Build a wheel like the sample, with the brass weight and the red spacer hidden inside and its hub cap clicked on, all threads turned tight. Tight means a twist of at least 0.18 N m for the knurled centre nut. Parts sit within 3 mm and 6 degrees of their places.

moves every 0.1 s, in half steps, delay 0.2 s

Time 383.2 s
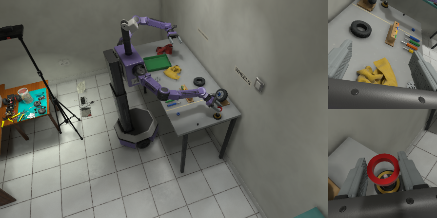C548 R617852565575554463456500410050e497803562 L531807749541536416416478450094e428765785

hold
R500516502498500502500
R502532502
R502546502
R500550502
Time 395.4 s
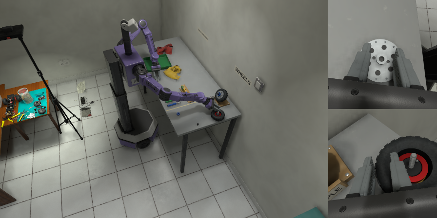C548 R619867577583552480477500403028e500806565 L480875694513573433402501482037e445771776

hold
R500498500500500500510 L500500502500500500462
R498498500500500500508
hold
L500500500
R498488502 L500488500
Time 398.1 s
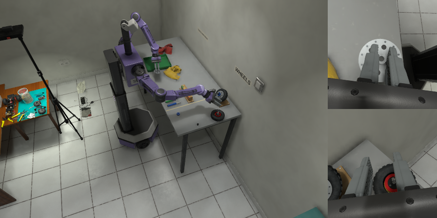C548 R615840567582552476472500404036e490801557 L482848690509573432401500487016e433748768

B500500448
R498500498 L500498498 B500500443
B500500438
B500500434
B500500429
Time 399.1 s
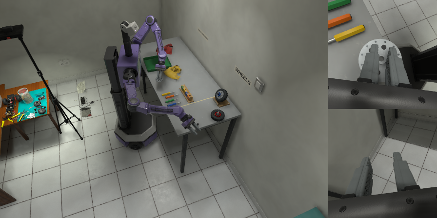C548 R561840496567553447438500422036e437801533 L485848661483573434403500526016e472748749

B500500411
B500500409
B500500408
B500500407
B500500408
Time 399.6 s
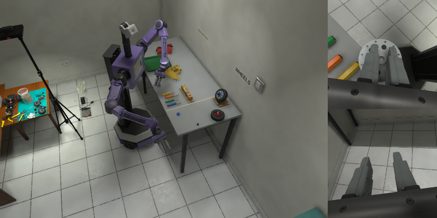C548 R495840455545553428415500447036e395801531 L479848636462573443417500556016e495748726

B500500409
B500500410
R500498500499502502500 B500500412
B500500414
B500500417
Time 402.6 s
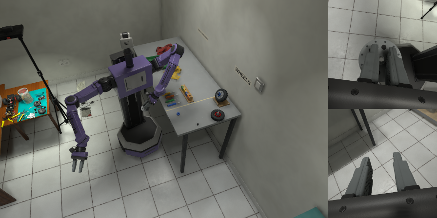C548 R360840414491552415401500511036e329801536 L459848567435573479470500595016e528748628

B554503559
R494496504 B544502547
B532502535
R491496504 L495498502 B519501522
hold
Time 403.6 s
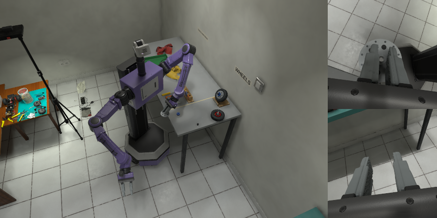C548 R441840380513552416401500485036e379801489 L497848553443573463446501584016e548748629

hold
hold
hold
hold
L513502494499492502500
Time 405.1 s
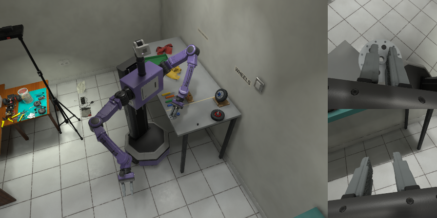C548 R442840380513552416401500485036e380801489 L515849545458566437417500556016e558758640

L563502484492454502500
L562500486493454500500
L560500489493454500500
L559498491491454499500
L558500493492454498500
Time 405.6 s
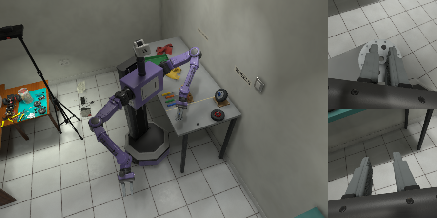C548 R442840380513552416401500485036e380801489 L529850541481561423403501524016e565771649

L557498494494454499500
L555498498494454499500e506516490
L554498499497454498500e504506481
L553496501497454498500e503500476
L552498503497454498500
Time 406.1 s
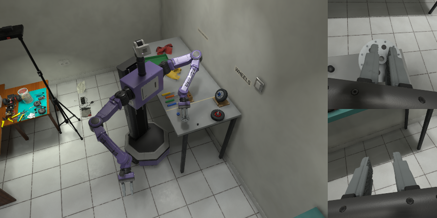C548 R442840380513552416401500485036e380801489 L542850539510557418401502490016e569780652

L553498506497454498500
L551498507499454497500
L550496509501454498500
L548496512501454498500
L548496513501454498500
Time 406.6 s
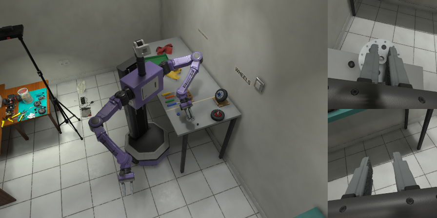C548 R442840380513552416401500485036e380801489 L553849540538554425410503456016e569780646

L549498515501454498500
L548500517502454501500
L549500520503454502500
L549500520503454502500
L548500521502454504500
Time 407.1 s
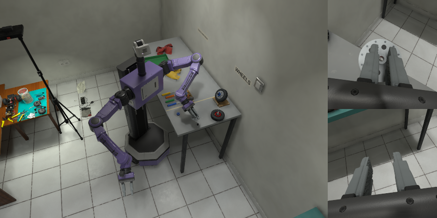C548 R442840380513552416401500485036e380801489 L564849543561555443430504428016e568776636

L548500521502454504500
L548502521501454505500
L548504524503454507500
L548504524502454508500
L548504524502454508500
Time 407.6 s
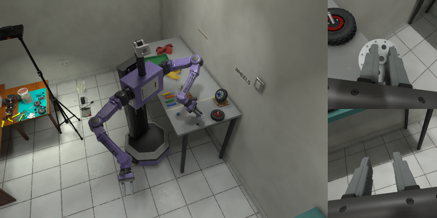C548 R442840380513552416401500485036e380801489 L575849547575558469459504409016e566775629

L548506524500454507500
L549508527499456509500
L549510527499456509500
L551510528498456511500
L551510528497456510500
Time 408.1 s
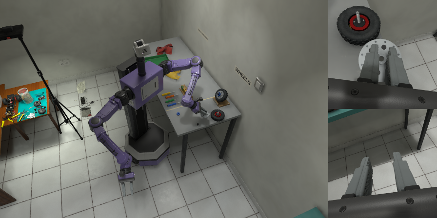C548 R442840380513552416401500485036e380801489 L586851553578563496493503400016e566777625

L549510527496456511500
L546510525494460510500
L542512520494466510500
L535510516495474509500
L525508513496482507500
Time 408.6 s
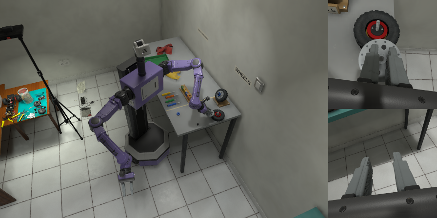C548 R442840380513552416401500485036e380801489 L596853558571569518523502403016e567780624

hold
L505500503
hold
hold
L516500507500498500500
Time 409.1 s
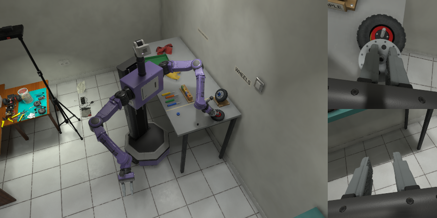C548 R442840380513552416401500485036e380801489 L602854561563573526538500407016e568783624

L536502514
L556504524
L565504527
L563504528498500499500
L551504523
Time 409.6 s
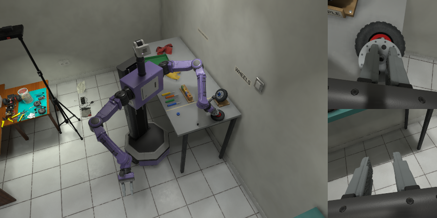C548 R442840380513552416401500485036e380801489 L608855564563573527539501408016e568783626

L531508514
L515510506
L504512500
L500510500
L500510500
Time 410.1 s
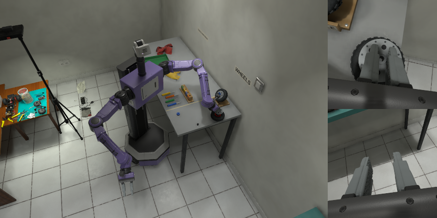C548 R442840380513552416401500485036e380801489 L617857567563573526539500408016e570786630

L499508502
hold
L500502500
hold
hold
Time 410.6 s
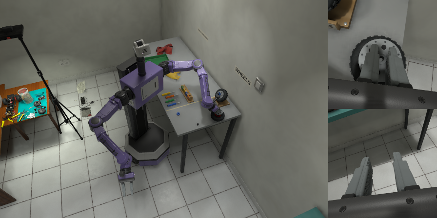C548 R442840380513552416401500485036e380801489 L617859567563573526539500408016e570787630

hold
L500506500
L499514502
L499520502
L500524500
L500524500
L500524500
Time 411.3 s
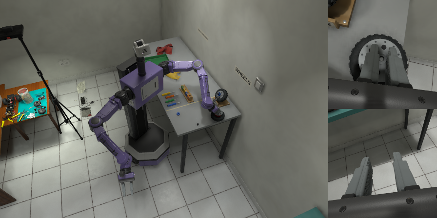C548 R442840380513552416401500485036e380801489 L617861567563573526539500408016e570788629

L500518500
L500516500
L500512500
L500510500
hold
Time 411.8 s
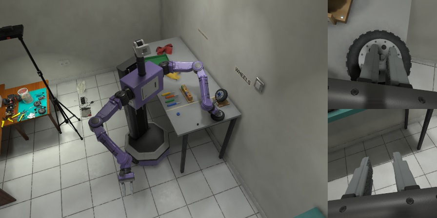C548 R442840380513552416401500485036e380801489 L617866567563573526539500408016e570790628

hold
hold
L499500502500500500534
hold
hold
L500500500
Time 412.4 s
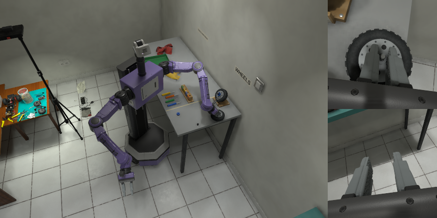C548 R442840380513552416401500485036e380801489 L617867567563573526539500408020e570791628

L489494496
L470484487
L443472478501500503500
L417462472
L393466476498504511500
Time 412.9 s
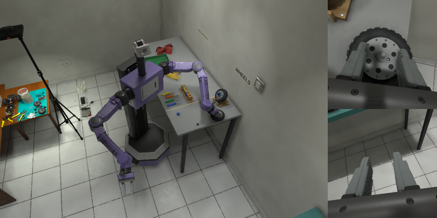C548 R442840380513552416401500485036e380801489 L615866567563573526539500408050e570790628

L378478490495508520500
L367496509493512531500
L364506521492514537500
L362510525490516541500
L362510525492516542500
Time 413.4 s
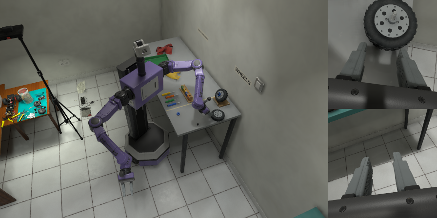C548 R442840379513552416401500485036e380801489 L592860563557579522535501406050e569785628

L361510527492516542500
L361510527492516542500
L359510526491516543500
L359510526491516543500
L366508525490516541500
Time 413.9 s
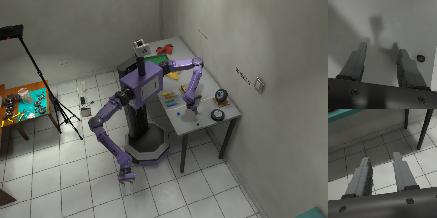C548 R442840380513552416401500485036e380801489 L562862568533594511522503403050e571787639

L379506523492514537500
L400504520493512531500
L424504515496508523500
L450504510496506514500
L475502504
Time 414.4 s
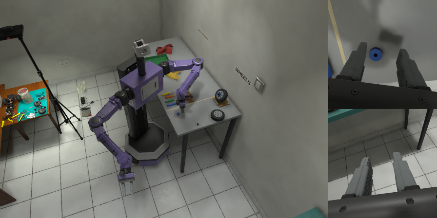C548 R442840380513552416401500485036e380801489 L535864573506600502510501401050e572793644

L490502501500502504500
hold
L500500500
hold
L502508501
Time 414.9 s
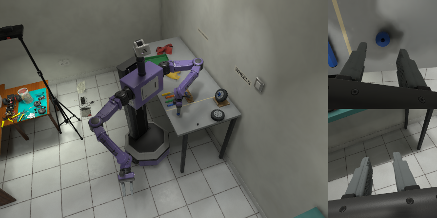C548 R442840380513552416401500485036e380801489 L528864575500600500507500400050e572795645

L502522501
L502540501
L503554499
L502558501498498499500
L500552500
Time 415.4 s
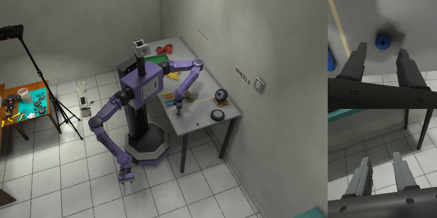C548 R442840380513552416401500485036e380801489 L528868575500600500507500400050e572797644

L500540500
L500526500
L500516500
hold
hold
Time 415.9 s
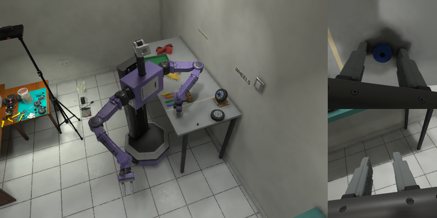C548 R442840380513552416401500485036e380801489 L529878575500600500508500400050e572801643

hold
R500500500500500500534 L502500501500500500460
L502500501500500500460
L500500500500500500464
hold
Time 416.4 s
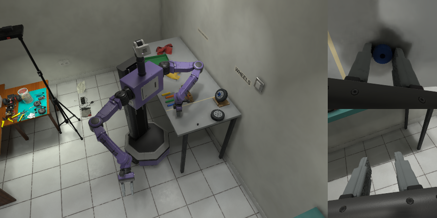C548 R442840380513552416401500485040e380801489 L528879575500600500508500400036e572802643

R502500504 L500496500500498500500
R517500519500496500500 L503474499500484500500
R537502540498490499500 L510450499500468500500
R559506565499482497500 L537430496500456500500
R575508584498478496500 L569426494500454500500
R587510596498476496500 L601438490500452500500
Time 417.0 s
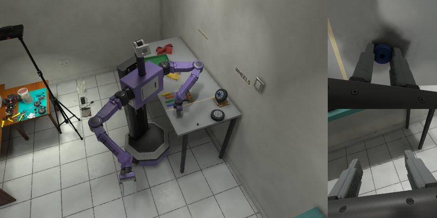C548 R445840382515552416402500483070e379801489 L529875574500600500516500401028e572800644

R595510603498474496500 L621454488502452501500
R595512606498474496500 L631466487502452501500
R595512606498472496500 L635468487500452500500
R595512606498472496500 L634468486499452497500
R594512605498472496500 L634468489499452497500
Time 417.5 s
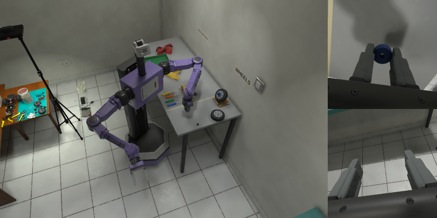C548 R463842403531550419406502465070e376802491 L550862572499600500550501414028e571796653

R595510606498472496500 L634468486501454498500
R594512605498472496500 L635470487501454498500
R594512607499472497500 L634470486501452498500
R593512606499474497500 L634470486499452497500
R593510606498474496500 L634468486499452497500
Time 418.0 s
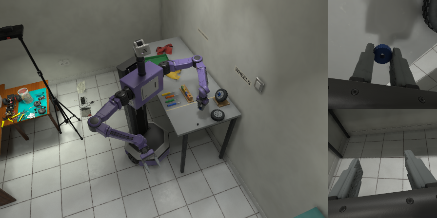C548 R484845426549547426415504447070e378802490 L579855570499600500578501437028e571793653

R593510606498474496500 L631474487499452497500
R594510607498472496500 L614498489501452498500
R593510606498472496500 L589524490501454498500
R593512609498472496500e565514476 L555544493501462498500e499514467
R592510608498472496500 L525546496499470497500e503528483
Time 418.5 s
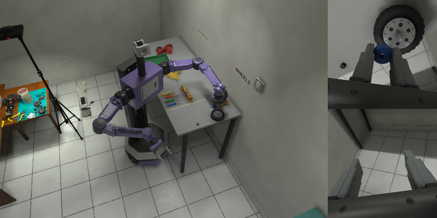C548 R502847447562545435426505433070e388801484 L605850567499600500594501466028e572792643

R591510610498472496500 L505532499499482497500e503526499
R592508608498472496500
R592510608498474496500 L500502500500498500500
R592512608498474496500 L500502500
R589512609498474496500
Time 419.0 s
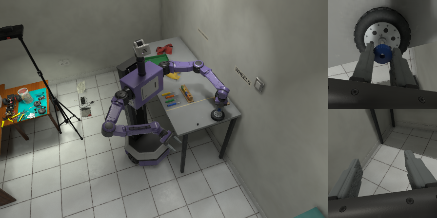C548 R524849473576542450444505417070e404803480 L615857566500600500599500490028e572796639

R591510610498472496500
R591510610498472496500
R591508610498472496500
R589510609498472496500
R589510609498472496500
